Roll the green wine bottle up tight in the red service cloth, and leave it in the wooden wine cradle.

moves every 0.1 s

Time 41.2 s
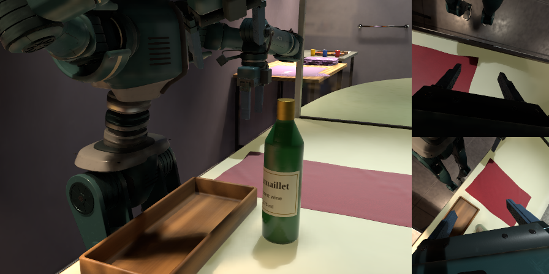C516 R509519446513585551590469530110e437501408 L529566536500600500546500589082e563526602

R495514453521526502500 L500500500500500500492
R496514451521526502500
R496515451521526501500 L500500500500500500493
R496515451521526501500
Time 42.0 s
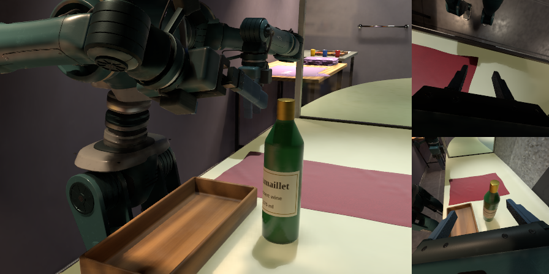C516 R508534406559546566579485440110e413513411 L529566536500600500546500589054e563526602

R513546485516521501500 L500500500500500500496
R516549499513516501500
R517546507510512501500 L500500500500500500496
R514536509506508500500
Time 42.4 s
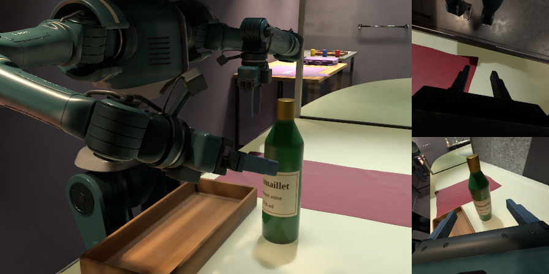C516 R515554406573535559563499423110e412516411 L529566536500600500546500589046e563526602

R508523506503505500500
R503511503502503500500
R501503501
hold
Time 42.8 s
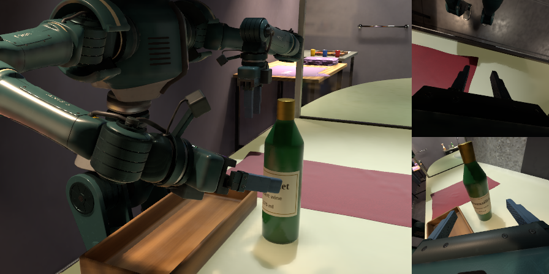C516 R516559407575534557560500420110e412517411 L529566536500600500546500589046e563526602

hold
R506502505499500500496
R513505511500500500488
R521509517e513502496
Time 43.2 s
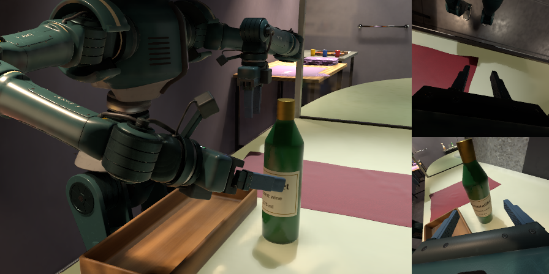C516 R520560410575534557560501420098e414518411 L529566536500600500546500589046e563526602

R527511520500500500491e519502495
R530511523
R528512523499500500496
R522510518
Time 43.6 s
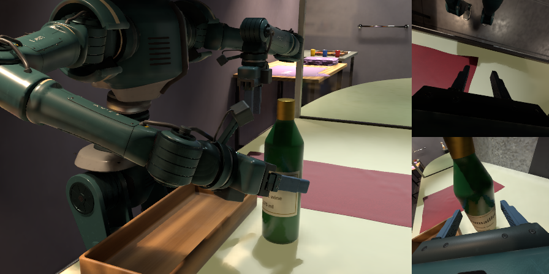C516 R532565420575534557561500421086e422520409 L529566536500600500546500589046e563526602

R516507512500500500460
R509504507500500500460
R504500503500500500460
R501492501500500500460
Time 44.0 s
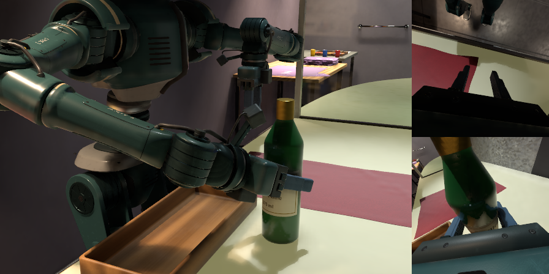C516 R535567422575535557561500421062e426521408 L529566536500600500546500589046e563526602

R500483501500500500460
R500467500500500499490
R500458500500500499490
R500463500500500500490
